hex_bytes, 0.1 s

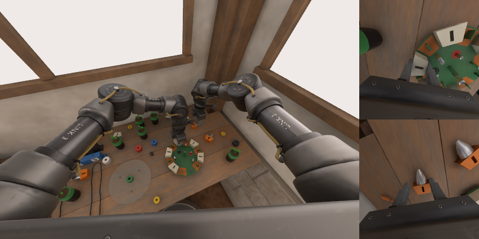R 123 644 525, 0 100 0, 29 0 -96, 50. L -5 642 365, -1 100 0, 36 0 -93, 31. Base. Head -3 50. Camera 1524, 0 77 64, 100 0 0

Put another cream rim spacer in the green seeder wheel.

8008008008008008008BD7FD80B828800800800FFF800800800800800
